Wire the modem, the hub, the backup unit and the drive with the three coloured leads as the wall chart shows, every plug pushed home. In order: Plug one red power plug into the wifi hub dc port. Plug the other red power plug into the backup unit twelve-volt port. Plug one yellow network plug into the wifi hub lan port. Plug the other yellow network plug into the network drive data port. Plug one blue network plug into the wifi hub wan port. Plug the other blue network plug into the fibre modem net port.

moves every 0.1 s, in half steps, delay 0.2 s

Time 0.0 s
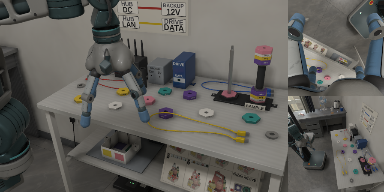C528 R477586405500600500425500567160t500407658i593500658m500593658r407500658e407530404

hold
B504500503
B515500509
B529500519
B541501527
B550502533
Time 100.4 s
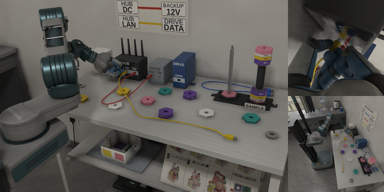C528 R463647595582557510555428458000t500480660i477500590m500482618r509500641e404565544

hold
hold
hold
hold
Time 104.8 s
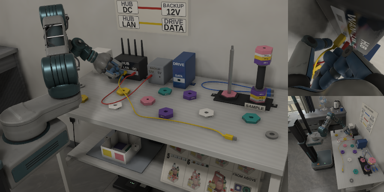C528 R462648591579561507559428463000t500479659i477500589m500482617r509500641e406562542

Rt500516494r492500507
Rt500520491r489500507
Rt500524487r488500506
Rt500526484r489500505
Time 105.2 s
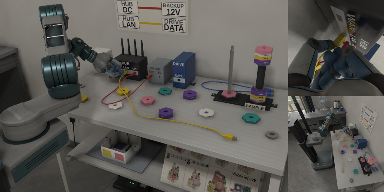C528 R462647591579561507559428463000t500482660i478500589m500482617r509500643e406562542

Rt500525483
hold
R502502500498500500500
hold
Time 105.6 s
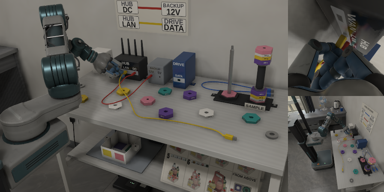C528 R462648591579561507559428463000t500490656i477500588m500482617r508500639e406562542

hold
R503498503
R505498505
R506500508
R507500512
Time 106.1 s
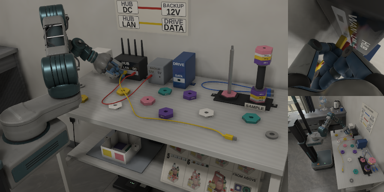C528 R462648591579561507559428464000t500490656i477500588m500482617r508500638e406562542

R509500514
R511500515
Rt500495503i499500509m500494485r501500503
Rt500491504r504500501
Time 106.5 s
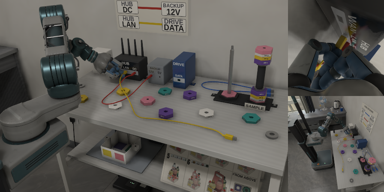C528 R462648592579562506559428464000t500490656i477500588m500482617r507500638e406562543

Rt500489505r508500499
Rt500490504r508500499
Rt500497501r508500498
R506502508t500505498r508500498
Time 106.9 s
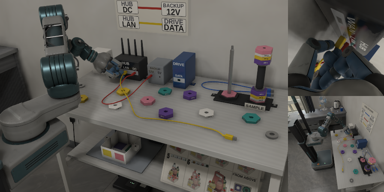C528 R462648592579561507559428464000t500481660i477500588m500482617r505500642e406562543

R505502503t500508497r508500498
R504504501r509500497
R503504503t500509496r507500496
R503504505t500510495
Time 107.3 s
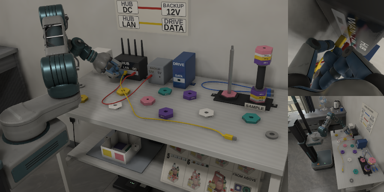C528 R461648592579562507559428464000t500483659i477500588m500482617r508500644e405562542

R501506504t500511494r503500495
Rt500511493r500500497
R501504506t500511493r497500498
Rt500509494r496500499
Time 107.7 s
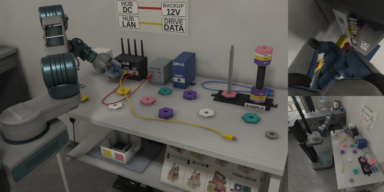C528 R461648592579561507559428463000t500487657i478500588m500482617r508500643e405562542

hold
Rt500496503r499500504
R501500502t500492506r503500502
R503500505t500489507r506500500
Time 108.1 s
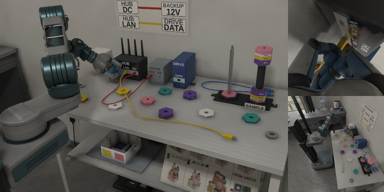C528 R461649593579561507559428463000t500490655i477500588m500482617r506500639e405563543

R507502506t500491505r506500500
R510504509t500501500r506500500
R512504511t500506497
R515504514t500507496r505500498
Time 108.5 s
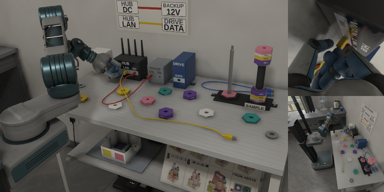C528 R461649593579561507559428464000t500479662i477500588m500482617r507500644e405563543

R517506514t500504497i499500509r505500495
Rt500502498r506500493
Rt500503497r506500493
Rt500504497r508500491
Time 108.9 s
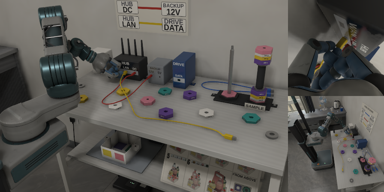C528 R461649593579561507559428464000t500485658i477500588m500482617r505500645e404563544

Rt500504497r509500492
Rr509500494
R507502506t500502500r509500497
R503500505t500500503r508500499
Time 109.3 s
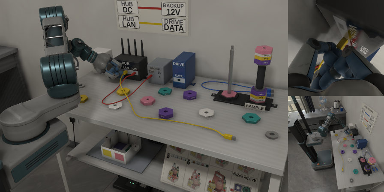C528 R461649594579561507559428464000t500488656i477500588m500482617r506500640e405564544

R503500505
R506502508t500497502r499500502
R508502510t500499500r497500502
R511504513r497500501
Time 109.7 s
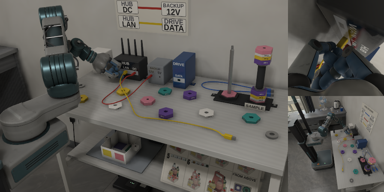C528 R461649594579561507559428464000t500487659i478500588m500482617r508500643e405563544

Rt500501498r498500500
Rt500501497r500500499
R510504509t500502497r502500500
Rt500503497r504500500
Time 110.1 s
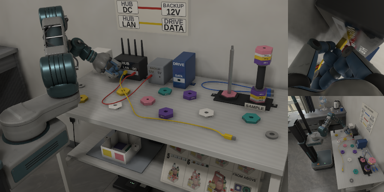C528 R461649594579561506559428464000t500486658i478500588m500482617r504500643e404564544

Rt500503499r508500499
R507502506t500504500
R505502503
R505502503t500500501r501500499
Rt500499501r500500498
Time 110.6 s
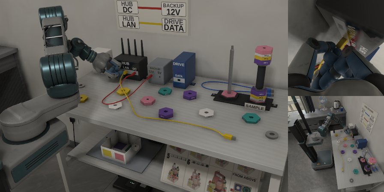C528 R461649594579561506559428464000t500486657i478500588m500482617r506500644e404564544

Rt500498501r500500497
Rt500498501r501500497
Rt500491501r506500492
Rt500488497r513500487
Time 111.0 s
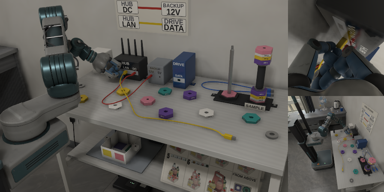C528 R461649594579561507559428464000t500486658i478500588m500482617r505500643e404563544

Rt500488497r514500486
R501500504t500485499
Rt500485501
Rt500489502
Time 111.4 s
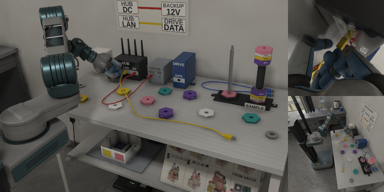C528 R461649594579561506559428464000t500475656i478500588m500482617r507500640e405564544

Rt500495501
hold
hold
hold
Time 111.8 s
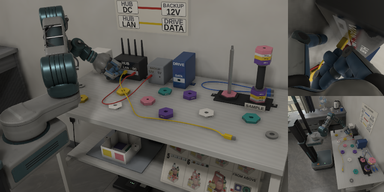C528 R461649594579561506559428464003t500461658i478500588m500482617r508500639e405564544

R488496505
R476494507
R460492503r511500489
R456486496
R459468484502502500500
R468452470506504501500
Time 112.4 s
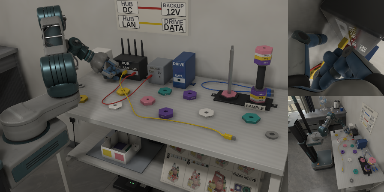C528 R456648594579561507559428463003t500461658i477500588m500482616r509500638e402563544

R502446447514510503500
R538448427519518507500e546448427
R559454415523522507500
R564460412525522508500
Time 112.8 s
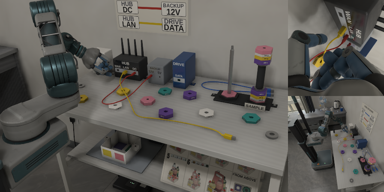C528 R451639588578562508559431458003t500461658i477500588m500482616r509500638e400555536

R563470414527522506500
R568482413527524506500
R572494414527524508500
R574500413527526508500
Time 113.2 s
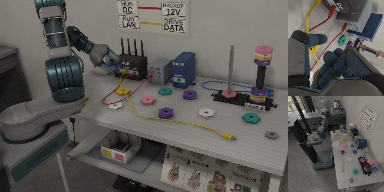C528 R464630570576565508554444437003t500461658i477500588m500482616r509500638e413544517

R574504413527526508500
R574506413529526509500
R574506413529526509500
R574506413527526508500
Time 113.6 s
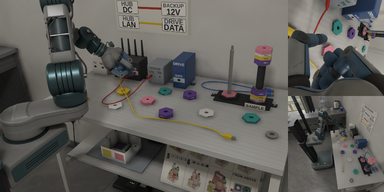C528 R480630551573568508543463418003t500461658i477500588m500482616r509500638e425538501

R574506413527526508500
R574506413527526508500
R575506411526526510500
R574508413526526510500
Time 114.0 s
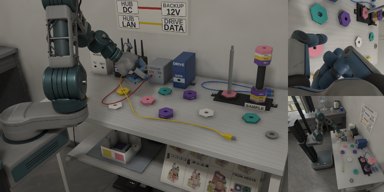C528 R497631533570571508527484405003t500461658i477500588m500482616r509500638e433535485

R574506413527526508500
R574506415527528508500
R574508415527528508500e528506443
R572512412525528508500e529510445
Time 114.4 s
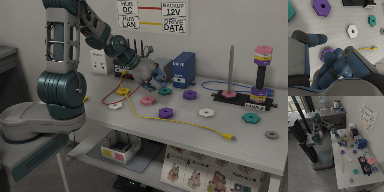C528 R513633514567574509508504400003t500461658i477500588m500482616r509500638e440534471

R573514410525528508500
R572516414525526508500
R571520416525526508500
R570522414525528508500
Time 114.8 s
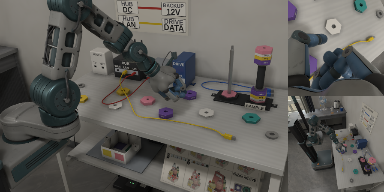C528 R529636495564577509485523404003t500461658i477500588m500482616r509500638e447536460

R570526414522528509500
R569528416522526509500
R561532424521524507500
R550536436517522506500
